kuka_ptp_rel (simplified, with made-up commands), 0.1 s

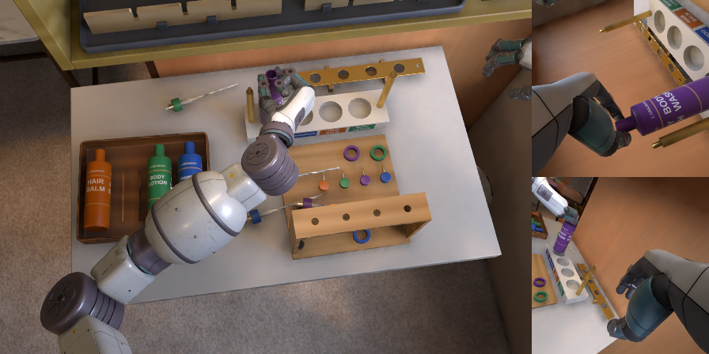R joints 115 79 -97 93 128 -40 -49, 737 -472 270, 23 21 -95, 70 64 31, 50, tips 21 23 153, 30 93 155, 6 93 154. L joints 70 28 -58 111 -3 -59 -24, 823 -4 242, 90 34 -28, -35 94 2, 6, tips 24 -41 153, 26 -78 155, 9 -56 79. Torso joints 481. Base. Camera 263 77 1195, 33 -4 -94, -13 -99 0

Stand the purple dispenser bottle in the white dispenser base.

R: GRIP(50.2)
L: GRIP(0.0)
